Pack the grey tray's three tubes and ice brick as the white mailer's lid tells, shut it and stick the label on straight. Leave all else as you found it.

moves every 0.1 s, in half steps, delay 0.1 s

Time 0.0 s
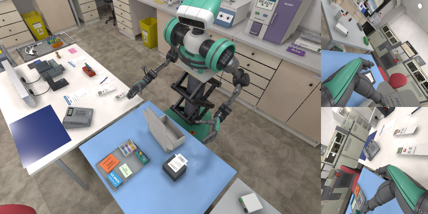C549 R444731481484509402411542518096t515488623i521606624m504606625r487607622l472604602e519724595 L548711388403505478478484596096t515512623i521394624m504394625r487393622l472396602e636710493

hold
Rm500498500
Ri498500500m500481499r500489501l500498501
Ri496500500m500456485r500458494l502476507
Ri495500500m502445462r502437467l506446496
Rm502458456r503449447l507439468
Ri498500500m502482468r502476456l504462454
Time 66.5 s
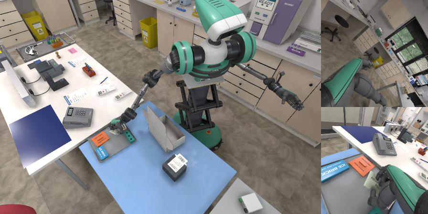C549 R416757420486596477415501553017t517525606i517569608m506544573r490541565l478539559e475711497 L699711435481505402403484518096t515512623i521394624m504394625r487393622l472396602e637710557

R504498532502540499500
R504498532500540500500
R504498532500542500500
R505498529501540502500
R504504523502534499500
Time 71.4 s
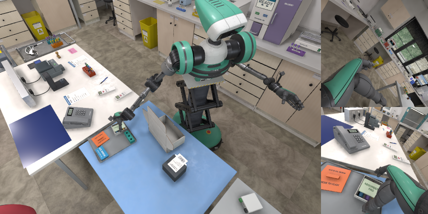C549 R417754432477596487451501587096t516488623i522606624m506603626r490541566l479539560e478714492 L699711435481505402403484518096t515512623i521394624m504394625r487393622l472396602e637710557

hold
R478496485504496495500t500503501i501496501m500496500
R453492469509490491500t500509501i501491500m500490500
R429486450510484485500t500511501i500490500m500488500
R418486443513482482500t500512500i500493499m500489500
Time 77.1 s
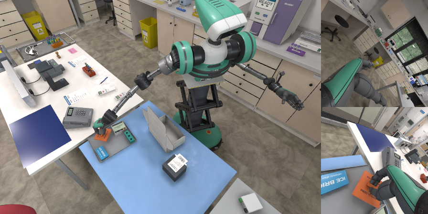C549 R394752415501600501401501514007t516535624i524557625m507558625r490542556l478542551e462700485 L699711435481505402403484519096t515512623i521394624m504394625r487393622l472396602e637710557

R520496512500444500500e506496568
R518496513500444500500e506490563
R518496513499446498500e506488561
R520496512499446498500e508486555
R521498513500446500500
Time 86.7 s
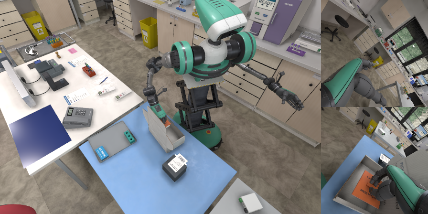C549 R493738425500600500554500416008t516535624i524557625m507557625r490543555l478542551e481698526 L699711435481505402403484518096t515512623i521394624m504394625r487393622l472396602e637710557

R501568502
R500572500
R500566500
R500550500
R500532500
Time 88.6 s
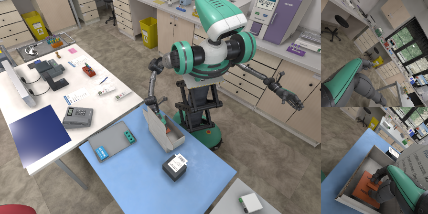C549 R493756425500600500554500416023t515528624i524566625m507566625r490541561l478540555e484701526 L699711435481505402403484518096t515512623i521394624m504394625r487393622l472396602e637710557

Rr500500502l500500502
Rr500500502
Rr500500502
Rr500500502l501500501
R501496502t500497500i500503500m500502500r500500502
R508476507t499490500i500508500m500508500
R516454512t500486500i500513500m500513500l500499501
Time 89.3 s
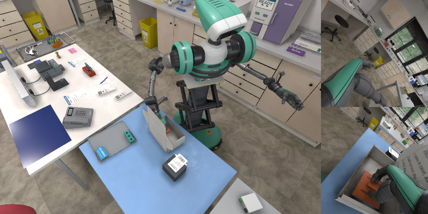C549 R494755425500600500554500416030t515524625i524569625m507569625r490541566l479540559e484701527 L699711435481505402403484518096t515512623i521394624m504394625r487393622l472396602e637710557

R520436519t500484500i500516500m500517500
R516432528498500497500t500488500i500513500m500513500
R486442553493496488500e534462552
R453458579487494477500e555452566
R432466595484494472500e565456562
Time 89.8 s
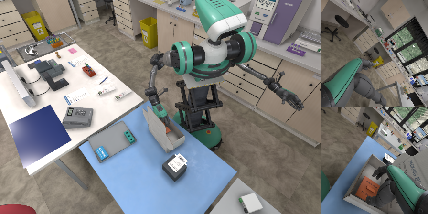C549 R493740435507600496556493417063t515508625i524586625m507586625r490541566l478539560e491693537 L699711435481505402403484518096t515512623i521394624m504394625r487393622l472396602e637710557

R426468596483494473500
R422470594483494473500
R419472589484496475500e515474519
R406482570489506484500e502494503
R394496548493518492500e498526485
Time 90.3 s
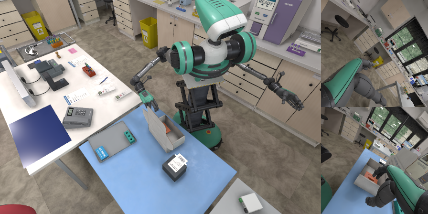C549 R474733457527595482553470421064t515507625i524586625m507586625r490541566l478539560e499687544 L699711435481505402403485519096t515512623i521394624m504394625r487393622l472396602e637710557

R392514512502532503500e490540474
R394530482512542514500
R399538458517548523500
R400540448518550524500
R403542444519550526500
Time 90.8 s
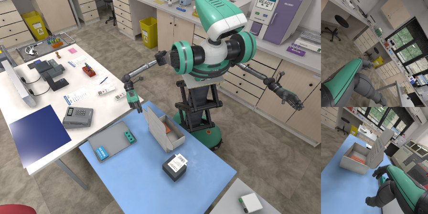C549 R448739453510598483526481405064t515507625i524586625m507586625r490541566l478539560e494693539 L699711435481505402403484519096t515512623i521394624m504394625r487393622l472396602e637710557

R403542442518550524500
R406538434515550523500
R409534427513550520500
R415526417510550513500
R422520406505548509500
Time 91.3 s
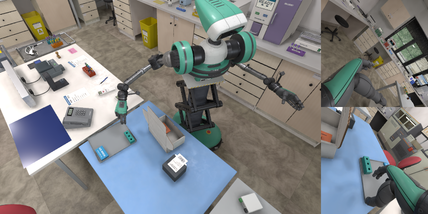C549 R427748439492600497491496401064t515507625i524586625m507586625r490541566l478539560e484695531 L699711435481505402403484519096t515512623i521394624m504394625r487393622l472396602e637710557

R431512397502548503500
R438506393499546498500
R441502391495546496500
R443502390495544496500
R442502388495544496500
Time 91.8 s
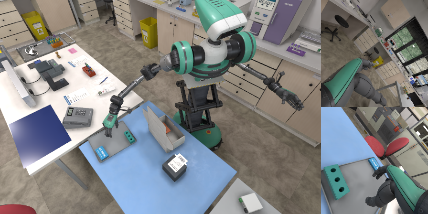C549 R410751411494600501450497413064t515507625i524586625m507586625r490541566l478539560e469702503 L699711435481505402403484519096t515512623i521394624m504394625r487393622l472396602e637710557

R442500388495544496500
R443502390495544496500
R445506398495542496500
R460520428496530497500
R479534462498516501500
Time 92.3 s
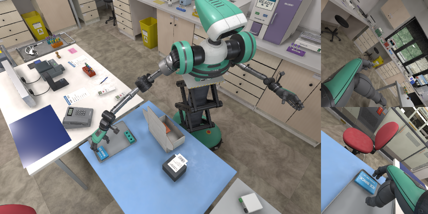C549 R397753387499600499424498435064t515507625i524586625m507586625r490541566l478539560e463700474 L699711435481505402403484518096t515512623i521394624m504394625r487393622l472396602e637710557

R492530486
R497512495
hold
hold
R500500500500502500500
hold
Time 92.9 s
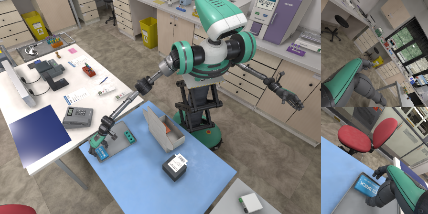C549 R396757385498600499423498437064t515507625i524586625m507586625r490541566l478539560e464701470 L699711435481505402403484518096t515512623i521394624m504394625r487393622l472396602e637710557

hold
hold
R500510500
R499520498
R499528498
R499524498
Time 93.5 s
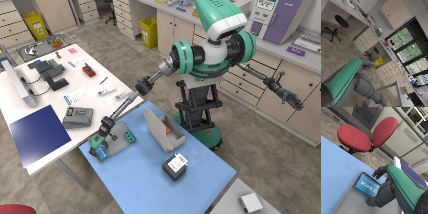C549 R396760385498600499422498437064t515507625i524586625m507586625r490541566l478539560e464701469 L699711435481505402403484518096t515512623i521394624m504394625r487393622l472396602e637710557

R502516499
hold
hold
Rt500502500i500497500m500497500
Rt500505500i500495500m500495500
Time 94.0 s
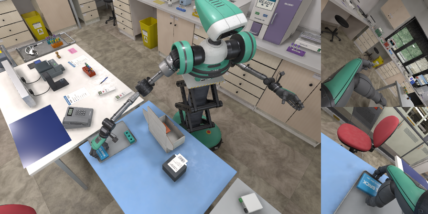C549 R396763384498600499422497437064t515508625i524586625m506586625r490541566l478539560e465701468 L699711435481505402403484519096t515512623i521394624m504394625r487393622l472396602e637710557

hold
Rt500504500i500495500m500495500
Rt500504500i500495500m500495500
Ri500495500m500495500
Rt500504500i500495500m500495500
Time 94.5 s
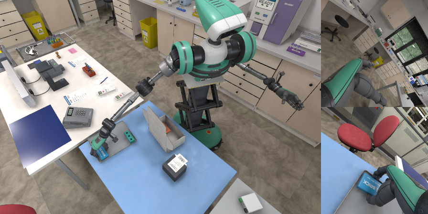C549 R397763385498600499422498437051t515513625i524579626m506579625r490541566l478539560e465702468 L699711435481505402403484518096t515512623i521394624m504394625r487393622l472396602e637710557

Rt500499500i500495500m500501500
Rt500503500i499499500m500499500
Rt501508499i499498499m500497499r500500498l500501498
Rt501513498i499496499m500494499r500500497l501500497
Rl501501497
Rt501512499i500493500m500493499r500500497l501501497
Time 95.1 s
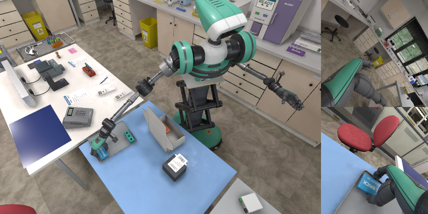C549 R397763385498600499422498437048t515515624i524578625m507578625r490540563l479539557e465701468 L699711435481505402403484518096t515512623i521394624m504394625r487393622l472396602e637710557

Rr500500497
Rl500500498
Ri499494499r500500497l500500498
hold
Rm499495499r500501497l500501498
R501492502500498500500t501515498i500493499m499494499l500501498
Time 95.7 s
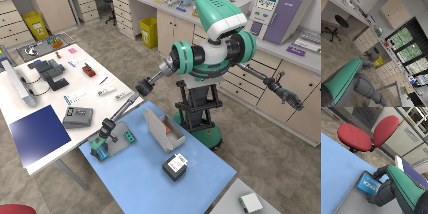C549 R397763384498600499422498437048t515514625i524577626m507577625r490540559l479540553e465701468 L699711435481505402403484518096t515512623i521394624m504394625r487393622l472396602e637710557

R505476504500494500500t501516498m500493498
R515470510500486500500m500493498r499501498l500501499
R528480521500474500500i499493499l500501499
R537494534500464500500
R541500537500460500500t500516498r500501499
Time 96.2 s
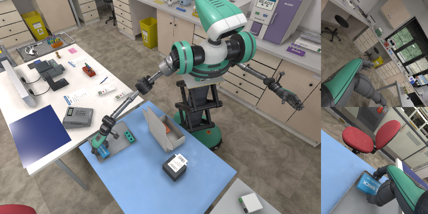C549 R400759387498600499431498428047t515514625i524577626m506577625r490542556l478542551e464702477 L699711435481505402403484518096t515512623i521394624m504394625r487393622l472396602e637710557

R541500537500460500500
R541500537499460498500
R540504535501462497500
R535506531501464497500
R528512521500474500500
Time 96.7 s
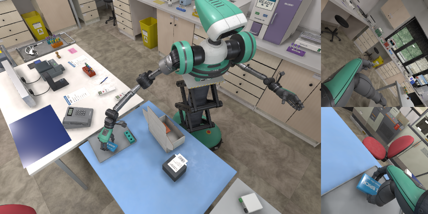C549 R410759396499600498458498409047t514515625i524577626m506577625r490543556l478542551e465702490 L699711435481505402403484518096t515512623i521394624m504394625r487393622l472396602e637710557

R516518507500486500500
R510518494
R512510484
R518502474
R524498461500498500500
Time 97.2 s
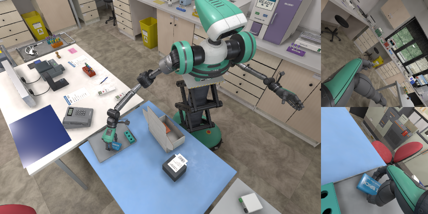C549 R414763397499600498467498406047t514514625i524576625m506577625r490543556l478542551e466703490 L699711435481505402403485519096t515512623i521394624m504394625r487393622l472396602e637710557

R531498448500494500500
R535498444499494498500t503515498
R535498444500494500500
R534498447500494500500
R533498445
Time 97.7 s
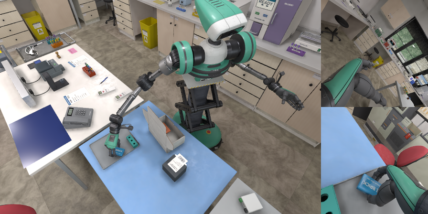C549 R422763384499600498471498404047t513514625i524576625m506577625r490543556l478542551e465704481 L699711435481505402403484518096t515512623i521394624m504394625r487393622l472396602e637710557

R533498445500494500500
R533498445500494500500
R533498445498494501500t503516498
R534500447498496501500
R534498447499494498500
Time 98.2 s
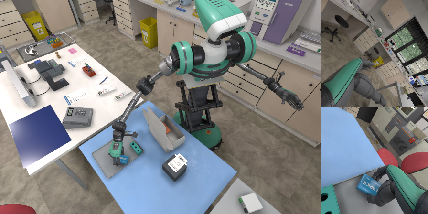C549 R430763371499600498476498403047t514514625i524576625m506577625r490543556l478542551e466704471 L699711435481505402403484518096t515512623i521394624m504394625r487393622l472396602e637710557

R532498450
R528498457500496500500
R525496468
R520494478
R510486490
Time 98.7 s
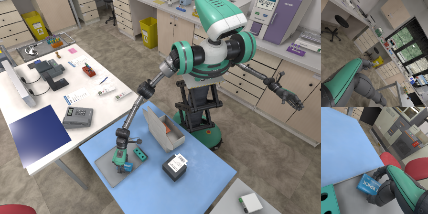C549 R438763360500600498479498402047t514514625i524576625m506577625r490543556l478542551e468703463 L699711435481505402403484518096t515512623i521394624m504394625r487393622l472396602e637710557

R497474506
R484454525
R479436541
R480426546
R485428543
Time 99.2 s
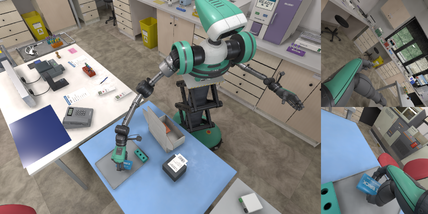C549 R436755363500600498479498402047t515514625i524576625m506576625r490543556l478542551e465702468 L699711435481505402403484518096t515512623i521394624m504394625r487393622l472396602e637710557

R488448532
R494474515
R497494504
R500498500500500500500
hold
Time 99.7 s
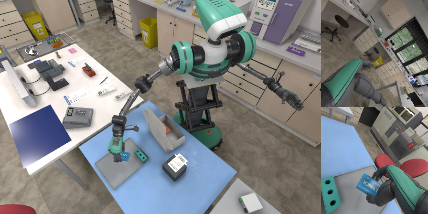C549 R433744369500600498479498402047t515514625i524576625m506576625r490543556l478542551e463700474 L699711435481505402403484518096t515512623i521394624m504394625r487393622l472396602e637710557

hold
hold
B500501498
B500502493
B500504484
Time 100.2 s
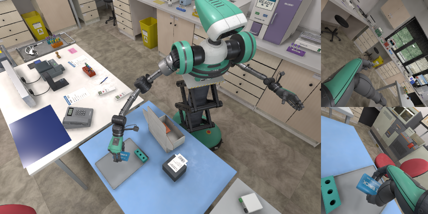C549 R433744371500600498479498402047t515514625i524576625m506576625r490543556l478542551e463700475 L698711434480505402403485519096t515512623i521394624m504394625r487393622l472396602e638710557

B500507474
B499510465
Rt500516498 B499512457
B500514450
B500516442
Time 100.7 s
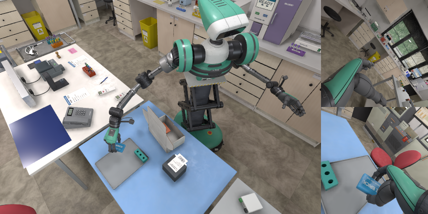C549 R421744390499600498466498406047t515514625i524576625m506577625r490543556l478542551e464700490 L693711420468505405406485531096t515512623i521394624m504394625r487393622l472396602e649710549

B500518435
B500520429
B500521424
B500522419
B500523415
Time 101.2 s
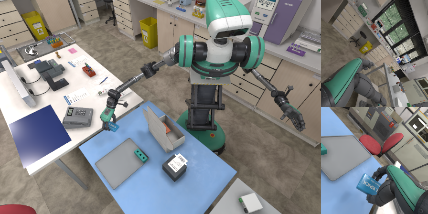C549 R407744433499600498444498417047t514514625i524576625m506577625r490543556l478542551e473700519 L678711394445505416417484553096t515512623i521394624m504394625r487393622l472396602e666710531

B500524412
B500525411
B501525410
B501525410
B501525411
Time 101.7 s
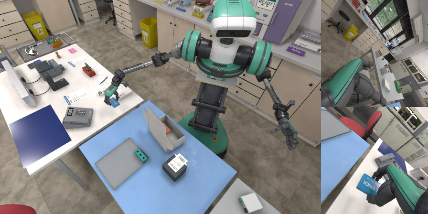C549 R404744489498600498422498438047t514514625i524576625m506577625r490543556l478542551e494700550 L650711369422505437437484576096t515512623i521394624m504394625r487393622l472396602e681710502

B500524413
R500500500 B500523416
B500522420
B500521425
B500519430
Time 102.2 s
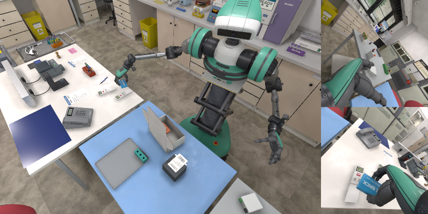C549 R417744539498600499407498463047t514514625i524576625m506577625r490543556l478542551e521700572 L619711354408505462461485591096t515512623i521394624m504394625r487393622l472396602e687710473

B500517436
B500516443
B499514451
B499512459
B500509467
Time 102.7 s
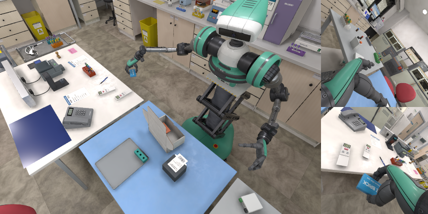C549 R434744569498600499402498481047t514514625i524576625m506577625r490543556l478542551e541700582 L597711349402505480479484597096t515512623i521394624m504394625r487393622l472396602e686710453

B500507476
B500504485
hold
hold
hold
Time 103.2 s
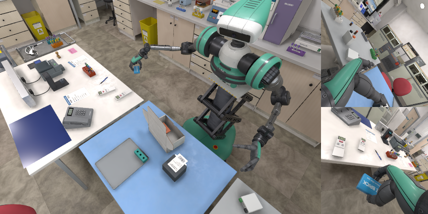C549 R439744576498600500401498486047t514514625i524576625m506577625r490543556l478542551e547700584 L591711349401505485484484598096t515512623i521394624m504394625r487393622l472396602e685710448

hold
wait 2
Lr500503501
Li501500500m501500500r500525500l501510505
Li502500500m502500500r501555484l504540505
Lr502559458l507562484
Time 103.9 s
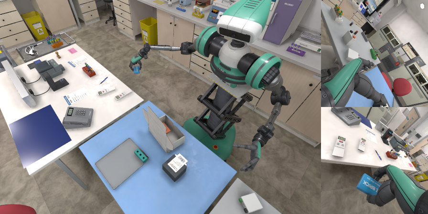C549 R438744576498600500401498486047t514514625i524576625m506577625r490543556l478542551e547700584 L591711349401505485484484597096t515512623i522395624m504394625r487409623l472401605e685710448

Li502500500r502538446l506552457
Lr502513462l503525456
Ll500503473
Lr500500496l500500493
R503498494 L498500501499502498500t500497501i500506501m500503500r500500498l500499496
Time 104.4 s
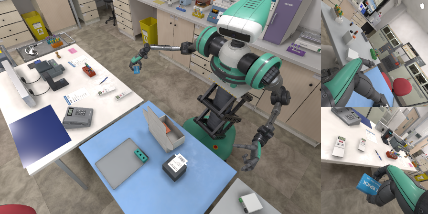C549 R439744576498600500401498486047t514514625i524576625m506577625r490543556l478542551e547700584 L591711349401505485484484597096t515512623i524395624m506394625r490460568l478461563e685710448

R517496465497496499500 L493500499497508490500t500491501i500512501m500509500
R529492433496492497500 L483500498496516481500t500489501i500514501m500512500
R541488409496488497500 L473500497493524472500t500488500i500512500m500512500
R545486400496486497500 L467502498490530466500t500489500i500511500m500512500
R547488396494486497500 L465502499487534464500t500488500i500511500m500512500
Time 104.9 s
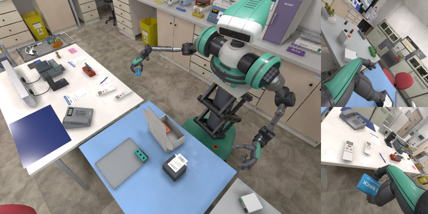C549 R445742562499600498402498480047t514514625i524576625m506577625r490543556l478542551e551703584 L587711349402519496494490599075t515499624i524411626m506407625r490460566l478461560e691704435

R547488396493488495500 L464502502485536465500t500486500i500511500m501512500
R547488396494488497500 L462504505481538467500t500488500i500512500m501512500
R545488397494486497500 L462506505481538470500t500489500i500512500m500512500
R545488395494486497500 L463506507479540475500t500490500i500506500m500512500e494426407
R545488395494486497500 L464506509478540478500t500491500i500506500m500505500e484442422
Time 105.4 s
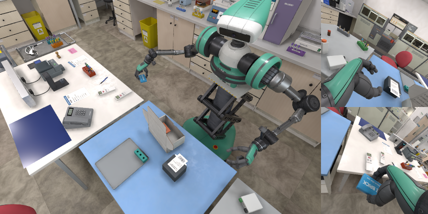C549 R457740536502600493405500469047t514514625i524576625m506577625r490543556l478542551e554706581 L578714351414547521525502597038t515481624i524430626m506426625r490460566l478461560e696684409

R547488396494488497500 L465508508476540481500t500497500m500505500e477458435
R546488399494488497500 L465510511474542482500t500497500m500503500e472476445
R545486397494488497500 L467510514474544487500t500498499i500503499m500503499
R545488397495486496500 L468510516475544491500t501490498i499505499m500505499r500500498l501500498
R545488397494486497500 L470512517474544494500t500499500i500501500m500501500r500499500l501500500
